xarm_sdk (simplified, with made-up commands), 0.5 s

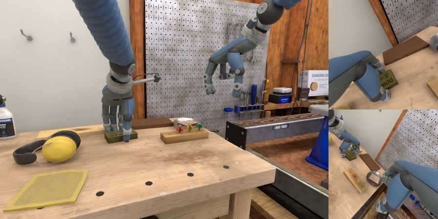R 860 -279 196, 0 0 -100, 94 34 0, 90, tips 26 17 198, 42 132 200, 12 132 199, -18 64 106. L 966 122 27, 0 0 -100, -99 -11 0, 78, tips 27 -23 198, 37 -127 200, 7 -127 200, -22 -128 194. Camera 187 231 299, 91 -34 -22, -35 -94 0
right.set_servo_cartesian([859.8, -279.3, 196.3, 179.9, 0.0, 109.8])
right.set_gripper_position(496)
right.move_thumb(25.9, 16.7, 198.0)
right.move_index(42.0, 132.0, 199.9)
right.move_middle(11.5, 132.4, 199.3)
right.move_ring(-18.5, 64.2, 106.0)
left.set_servo_cartesian([965.5, 121.9, 27.3, 179.9, 0.0, -83.6])
left.set_gripper_position(432)
left.move_thumb(26.6, -22.8, 198.1)
left.move_index(36.9, -126.7, 199.9)
left.move_middle(6.9, -126.9, 199.6)
left.move_ring(-22.2, -127.6, 193.7)

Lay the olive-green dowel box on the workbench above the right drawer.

right.set_servo_cartesian([860.0, -279.3, 196.2, 179.9, 0.0, 109.8])
right.set_gripper_position(499)
right.move_thumb(26.1, 16.3, 198.0)
right.move_index(42.0, 132.2, 199.9)
right.move_middle(11.5, 132.7, 199.3)
right.move_ring(-18.5, 64.6, 105.6)
left.set_servo_cartesian([953.2, 124.0, 96.9, 179.9, 0.0, -83.6])
left.set_gripper_position(482)
left.move_thumb(26.6, -16.8, 198.1)
left.move_index(36.9, -132.7, 199.9)
left.move_middle(6.9, -132.9, 199.6)
left.move_ring(-22.2, -133.7, 193.7)
